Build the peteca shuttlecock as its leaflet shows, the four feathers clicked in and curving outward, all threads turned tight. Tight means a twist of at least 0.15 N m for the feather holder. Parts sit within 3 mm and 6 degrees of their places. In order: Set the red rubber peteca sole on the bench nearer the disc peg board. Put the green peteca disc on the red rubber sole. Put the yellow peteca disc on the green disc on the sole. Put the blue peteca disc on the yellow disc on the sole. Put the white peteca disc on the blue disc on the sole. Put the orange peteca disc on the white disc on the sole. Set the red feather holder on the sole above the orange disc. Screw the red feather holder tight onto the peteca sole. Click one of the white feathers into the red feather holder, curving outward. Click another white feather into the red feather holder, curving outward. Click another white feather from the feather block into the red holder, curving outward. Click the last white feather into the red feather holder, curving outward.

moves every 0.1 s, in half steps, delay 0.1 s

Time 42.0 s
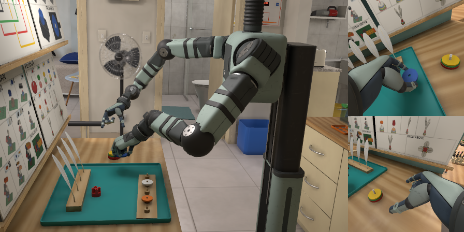C515 R440613621514571431402500480052t513495605i513584605m505537562r492534555e497532647 L457623562486590541595500532022t513485604i513438606m506463552r492464547e521578481

L462498597502518501500e458496585
L467500588501516503500e464492579
L472500575499514502500
L478500558500510500500
L484502543500506500500
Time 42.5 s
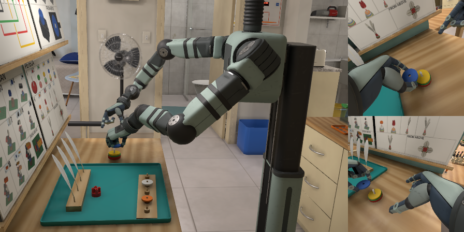C515 R440613621514571431402500480052t513495605i513584605m505537562r492534555e497532648 L448624586493590543599500517022t513485604i513438606m506463552r492464547e510576505

L490506528
L494504517
hold
L502498501
hold
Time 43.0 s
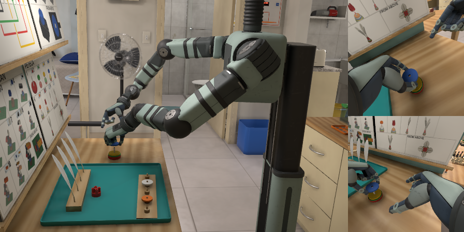C515 R440613621514571431402500480052t513495605i513584605m505537562r492534555e497532647 L446625591493590543599500516022t513485604i513438606m506463552r492464547e508575509

hold
hold
hold
L501498496
L502498494
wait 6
L504506500
L506512500
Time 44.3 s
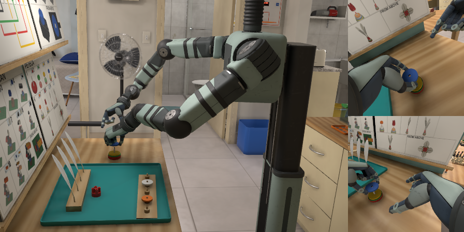C515 R440613621514571431402500480052t513495605i513584605m505537562r492534555e497532647 L446625590493590543599500516022t513485604i513438606m506463552r492464547e509575509

L504512500
L503510499
L503508499
L503508499
hold
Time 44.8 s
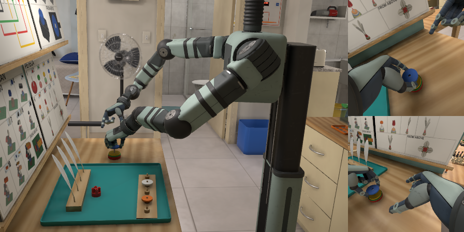C515 R440613621514571431402500480052t513495605i513584605m505537562r492534555e497532647 L446628591493590543599500516022t513485604i513438606m506463552r492464547e509575510

hold
Lt502488498
hold
L503502497
L503514499
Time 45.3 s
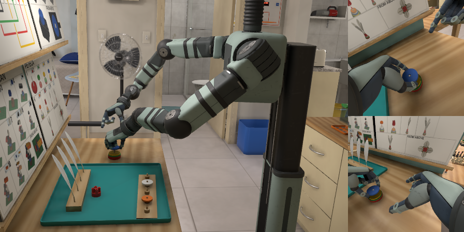C515 R440613621514571431402500480052t513495605i513584605m505537562r492534555e497532647 L446629591493590543599500516022t514485604i513438606m506463552r492464547e509575510

L501526498t501491499i501509499
L501520498t500497500i500503500
Lt500501500i500499500
hold
Lt500501500i500499500
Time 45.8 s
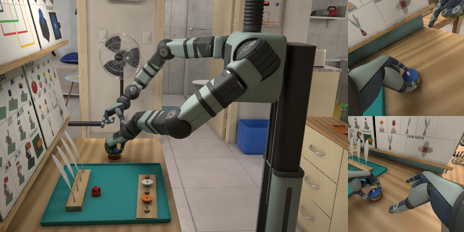C515 R440613621514571431402500480052t513495605i513584605m505537562r492534555e497532647 L446632591493590543599501516024t514486605i513437606m506463552r492464547e509576511

L503500499t500501500
Lt500503500i500497500
hold
hold
Lt499500500m500501504r500501503
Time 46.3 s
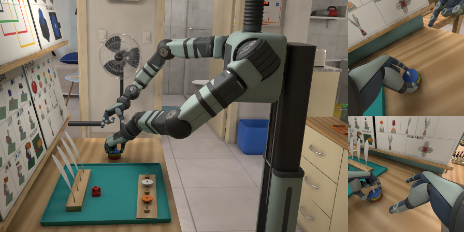C515 R440613621514571431402500480052t513495605i513584605m505537562r492534555e497532647 L446633591493590543599500516029t514489605i513433606m506463552r492464547e509576511

Lm500501505r500502505
Lm500500505r500502506
Lm500500505r500501505
Lm500500505
Lr500500502
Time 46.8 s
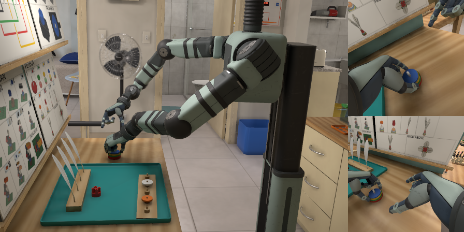C515 R440613621514571431402500480052t513495605i513584605m505537562r492534555e497532647 L446633591493590543599500516028t513489605i513433606m506464560r492466554e509576511

L501494496t500501500i500498500
L504476489r500500501e504504489
L506456479
L518450458500498500500t500502500i500498500
L529454438500496500500
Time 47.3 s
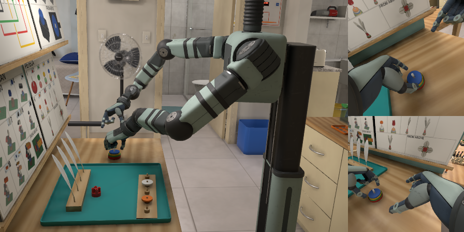C515 R440613621514571431402500480052t513495605i513584605m505537562r492534555e497532647 L447627588493590543599500516030t513489605i513431606m506463562r492466555e510576508

L545474421500492500500
L555490410502490501500e541514413
L559498405500490500500e551510410
L559498405500490500500
L559500405500490500500
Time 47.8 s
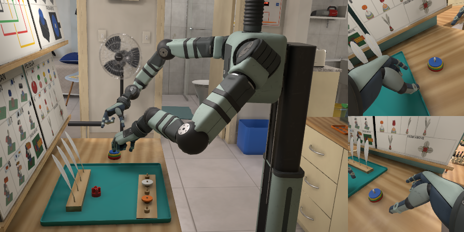C515 R440613621514571431402500480052t513495605i513584605m505537562r492534555e497532648 L459622566489590542597501524032t513491605i513430606m506463562r492466555e518578487

L559502405501490498500i500501500
L559500405501490498500e555472416
L559502405500492500500e556464418
L558500406500492500500e556456423
L556500412500490500500
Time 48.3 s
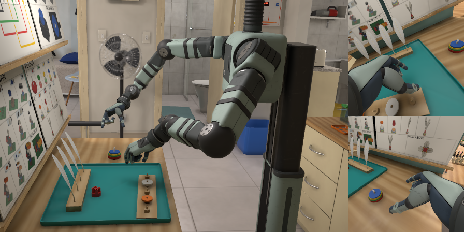C515 R440613621514571431402500480052t513495605i513584605m505537562r492534555e497533648 L474622541486590542595500532032t513491605i513431606m506463562r492466555e531571463

L550500423500490500500t500496500i500503500
L543502431500492500500t500499500i500500499
L535502445500494500500
L529502457500496500500
L519500473i500499500
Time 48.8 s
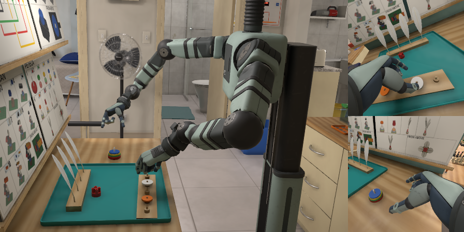C515 R440613621514571431402500480052t513495605i513584605m505537562r492534555e497533648 L485622522483590541592500539030t513490605i513431605m506463562r492466555e544560449

L513500483500498500500
L509500493
hold
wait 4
L503500503
hold
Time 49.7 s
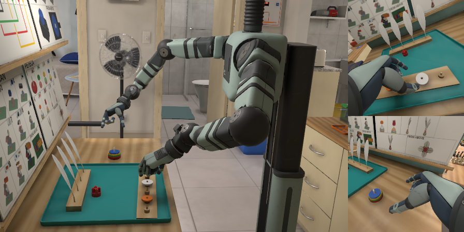C515 R440613621514571431402500480052t513495605i513584605m505537562r492534555e497533648 L487622519483590540592500540030t513490605i513430605m506463562r492466555e547557447

hold
hold
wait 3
L498514512
L492528521e492538522
L490536526i500501500
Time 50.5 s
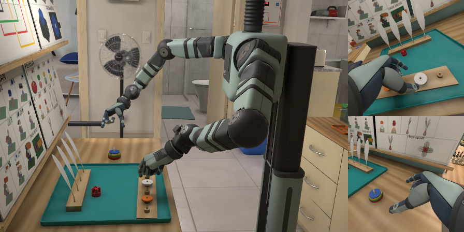C515 R440613621514571431402500480052t513495605i513584605m505537562r492534555e497533648 L486625521483590540592500540030t513490605i513430605m506463562r492466555e546561449

L493536525t500498500i500502500
L496534518t500499500
L498530510t500494499i500506500r500500499
L500516504t500499500i500502501r500500501
Lt500498500i500502500r500500501
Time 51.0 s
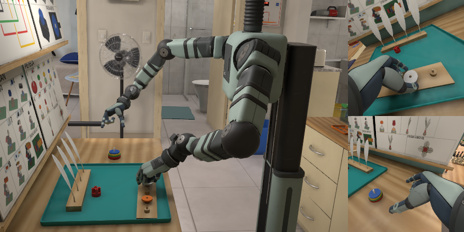C515 R440613621514571431402500480052t513495605i513584605m505537562r492534555e497533648 L484633525483590540592500540025t513487604i513435605m506463562r492466555e544567453

Lt500501500i500499500
Lt500499500i500502500
Lt500496500i500505500
hold
L503500499t500496500i500505500
Lt499499500i500502500r500500499
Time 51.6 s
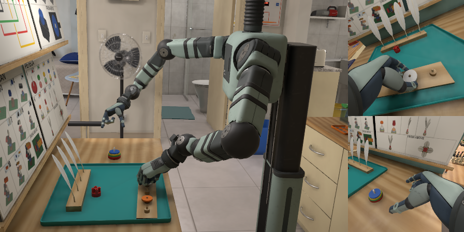C515 R440613621514571431402500480052t513495605i513584605m505537562r492534555e497533648 L484633525483590540592500540021t513484604i513438605m506463562r492466556e544567454

Lt500495499i501506499
Lt500490498i501510498m500500497r500500497
Lt500489498i501511498
Lt501488498i501512497r500500497
Lm500500497
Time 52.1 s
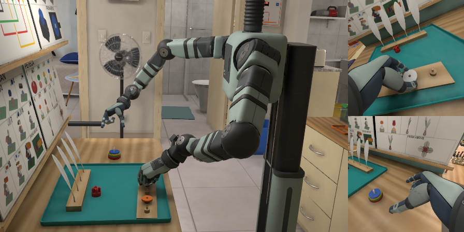C515 R440613621514571431402500480052t513495605i513584605m505537562r492534555e497533648 L484633525483590540592500540019t513483604i513440605m506463559r492466552e544567454

Lr500500498
Lm500500497r500500498
hold
L504496501i501511498m500500498r500500498
L504480501
L500462506m500500498r500499498
L486458525500502500500
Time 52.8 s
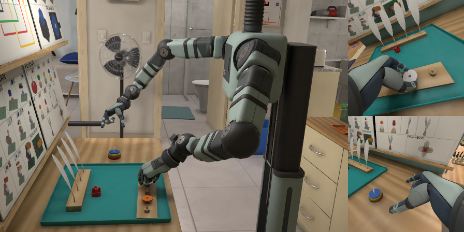C515 R440613621514571431402500480052t513495605i513584605m505537562r492534555e497533648 L485632525483590540592500540019t513483604i513440605m506463555r492466549e544567453

L474462548500506500500e473514520
L462470569500508500500m500499499r500499499
L457478580500508500500
L451486586499510502500e451546569
L449492590499510502500e454548579
